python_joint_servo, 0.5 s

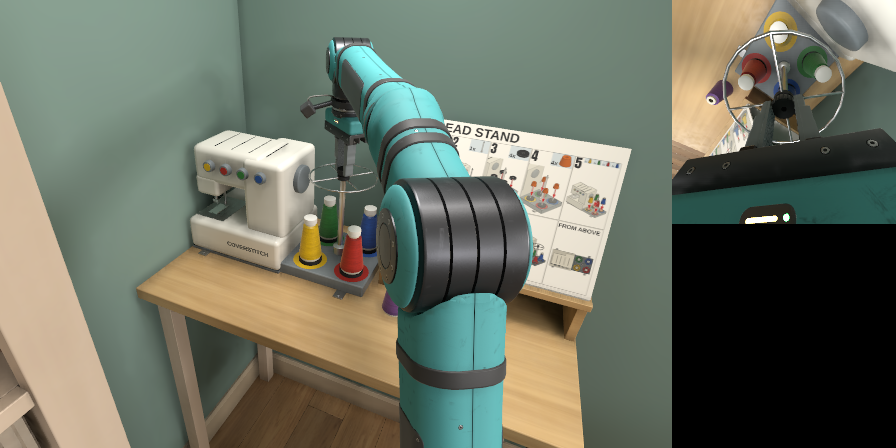R joints 58 20 68 0 92 70, 476 -675 261, 0 0 -100, 78 -62 0, 26. Base. Camera 164 133 632, 32 -80 -51, -92 -39 4
arm.servo_j([1.021, 0.343, 1.193, 0.003, 1.603, 1.219])
arm.gripper.move(0.026)
base.move(0.000, 0.000, 0.000)

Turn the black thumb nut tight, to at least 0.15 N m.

arm.servo_j([1.021, 0.344, 1.193, 0.003, 1.600, 2.459])
arm.gripper.move(0.000)
